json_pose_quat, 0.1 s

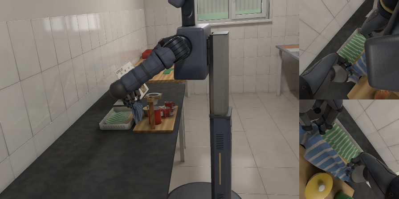R 454 -157 101, -16 -19 -97, 95 25 -20, 0, tips 15 45 122, 22 56 125, 3 53 124, -10 43 56, -22 42 51. L 428 4 130, -21 -4 -98, -96 18 20, 0, tips 20 -48 121, 25 -60 126, 5 -49 122, -10 -43 56, -22 -42 51. Base. Camera -263 1544 706, 33 -89 -31, -94 -32 -8
{"right": {"position": [0.454, -0.157, 0.101], "rotation": [0.007, -0.602, -0.789, 0.123], "gripper": 0.000, "thumb": [0.015, 0.045, 0.122], "index": [0.022, 0.056, 0.125], "middle": [0.003, 0.053, 0.124], "ring": [-0.010, 0.043, 0.056], "little": [-0.022, 0.042, 0.051]}, "left": {"position": [0.428, 0.004, 0.130], "rotation": [0.093, 0.639, -0.762, -0.053], "gripper": 0.000, "thumb": [0.020, -0.048, 0.121], "index": [0.025, -0.060, 0.126], "middle": [0.005, -0.049, 0.122], "ring": [-0.010, -0.043, 0.056], "little": [-0.022, -0.042, 0.051]}, "base": [0.000, 0.000, 0.000]}

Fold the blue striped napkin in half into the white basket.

{"right": {"position": [0.460, -0.156, 0.087], "rotation": [0.006, -0.601, -0.790, 0.123], "thumb": [0.019, 0.069, 0.110], "index": [0.020, 0.039, 0.118], "middle": [0.005, 0.041, 0.117], "ring": [-0.011, 0.042, 0.056], "little": [-0.021, 0.041, 0.052]}, "left": {"position": [0.435, 0.005, 0.116], "rotation": [0.096, 0.638, -0.762, -0.054], "thumb": [0.019, -0.069, 0.110], "index": [0.020, -0.040, 0.118], "middle": [0.005, -0.041, 0.117], "little": [-0.021, -0.041, 0.051]}}
